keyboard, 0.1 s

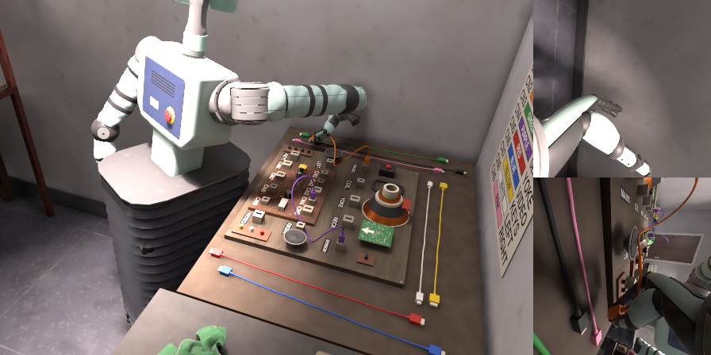R 199 773 1382, -68 71 19, -27 0 -96, 3, tips 3 25 105, 15 43 106, 5 38 53. L -382 1024 1453, 73 -35 59, 17 -75 -64, 81, tips 13 10 103, 18 -89 104, 3 -90 105. Base. Camera 1613, 2 56 82, 100 -4 0

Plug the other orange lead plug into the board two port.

R> s1 x3 thumb -1 -2 1 index -1 2 2
